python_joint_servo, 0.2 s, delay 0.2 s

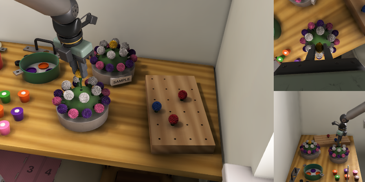R joints -21 20 -29 110 9 43 13, 533 -43 182, 16 -8 -98, -43 -90 1, 24. Torso joints 536. Camera -218 -307 736, 78 9 -62, 14 -99 4
arm.servo_j([-0.373, 0.352, -0.514, 1.926, 0.157, 0.748, 0.232])
arm.gripper.move(0.024)
torso.move(0.536)

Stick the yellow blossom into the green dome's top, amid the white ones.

arm.servo_j([-0.371, 0.355, -0.511, 1.931, 0.161, 0.739, 0.230])
arm.gripper.move(0.020)
